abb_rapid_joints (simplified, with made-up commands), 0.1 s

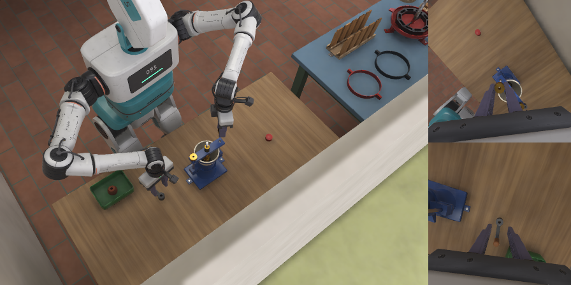R joints 108 48 -120 116 -86 70 62, 403 -216 99, 0 0 -100, 3 -100 0, 46. L joints 125 19 -114 92 -57 81 116, 450 71 271, 0 1 -100, 80 -60 -1, 26. Torso joints 338. Base. Camera 942 -532 1546, -32 37 -87, 70 71 4
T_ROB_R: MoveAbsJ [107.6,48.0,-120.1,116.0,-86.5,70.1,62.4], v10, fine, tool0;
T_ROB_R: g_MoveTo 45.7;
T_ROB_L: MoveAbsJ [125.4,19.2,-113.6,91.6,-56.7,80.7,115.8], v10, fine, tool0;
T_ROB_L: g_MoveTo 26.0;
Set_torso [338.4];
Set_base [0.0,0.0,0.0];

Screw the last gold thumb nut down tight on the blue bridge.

T_ROB_R: MoveAbsJ [106.6,47.9,-120.5,116.0,-87.8,69.2,63.0], v80, fine, tool0;
T_ROB_L: MoveAbsJ [125.1,18.9,-113.5,91.8,-56.7,79.9,117.1], v50, fine, tool0;
T_ROB_L: g_MoveTo 0.0;
